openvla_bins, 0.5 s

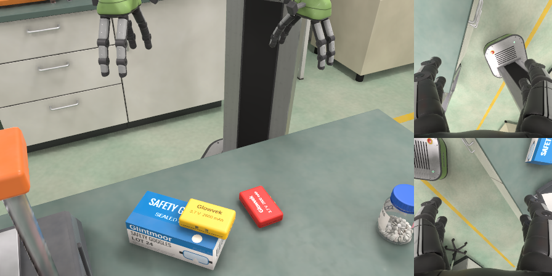R -165 -172 803, 5 83 55, -21 55 -81, 126, tips 18 -74 147, 18 74 147, -18 74 147, -18 -74 147. L 233 -216 957, -7 79 61, -67 -49 56, 126, tips 18 74 147, 18 -74 147, -18 -74 147, -18 74 147. Camera 601, -1 -79 -61

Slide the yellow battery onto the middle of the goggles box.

128 140 138 128 128 128 255 128 128 128 128 128 128 128 128 128 128 128 128 128 140 137 128 128 128 255 128 128 128 128 128 128 128 128 128 128 128 128
